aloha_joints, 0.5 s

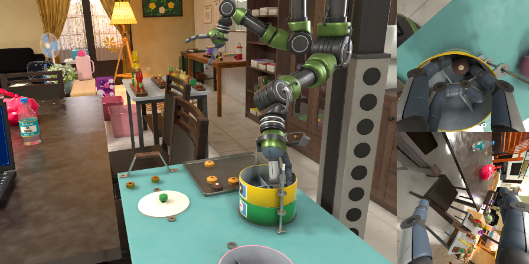R joints 12 -12 135 0 -109 0, 475 -305 1146, 79 -17 -59, 58 -12 80, 126, tips 0 -75 146, 12 74 147, -12 74 147. L joints 44 -9 91 -33 -46 -151, 297 539 884, -18 16 -97, 46 89 7, 8, tips 0 21 145, 12 -29 148, -12 22 97. Torso joints 816. Base. Camera 515 1289 1288, -2 -95 -31, -100 3 -3
[0.773, -0.157, 1.586, -0.569, -0.808, -2.630, 0.06, 0.000, 0.021, 0.145, 0.012, -0.029, 0.148, -0.012, 0.022, 0.097, 0.211, -0.217, 2.356, 0.000, -1.900, 0.000, 1.00, 0.000, -0.075, 0.146, 0.012, 0.074, 0.147, -0.012, 0.074, 0.147, 0.816, 0.000, 0.000, 0.000]

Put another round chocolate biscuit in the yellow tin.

[0.774, -0.175, 1.700, -0.525, -0.890, -2.698, 0.05, 0.000, 0.020, 0.145, 0.012, -0.027, 0.147, -0.012, 0.021, 0.098, 0.211, -0.218, 2.356, 0.000, -1.900, 0.000, 1.00, 0.000, -0.075, 0.146, 0.012, 0.074, 0.147, -0.012, 0.074, 0.147, 0.816, 0.000, 0.000, 0.000]
